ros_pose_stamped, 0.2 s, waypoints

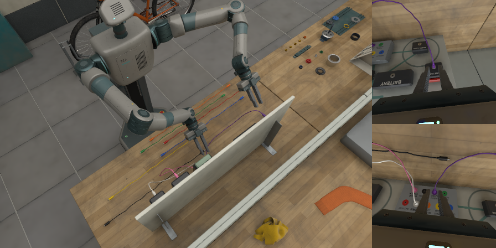R 687 65 947, 71 -5 -71, 7 100 0, 26. L 706 431 1139, 71 2 -70, -4 100 -1, 28. Base. Camera 1096 -351 2341, -39 28 -88, 62 79 -3
right_pose: {position: {x: 0.6866, y: 0.0649, z: 0.9470}, orientation: {x: 0.034, y: 0.923, z: -0.014, w: 0.384}}
right_gripper: {position: 0.0256}
left_pose: {position: {x: 0.7065, y: 0.4309, z: 1.1386}, orientation: {x: -0.022, y: 0.923, z: 0.004, w: 0.385}}
left_gripper: {position: 0.0276}
base: {forward: 0.0000, left: 0.0000, turn_left: 0.000}

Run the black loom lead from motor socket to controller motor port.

right_pose: {position: {x: 0.6269, y: 0.0389, z: 0.9631}, orientation: {x: 0.101, y: 0.918, z: -0.047, w: 0.382}}
left_pose: {position: {x: 0.6634, y: 0.4129, z: 1.1465}, orientation: {x: -0.083, y: 0.921, z: 0.029, w: 0.380}}
base: {forward: 0.0001, left: 0.0000, turn_left: 0.000}
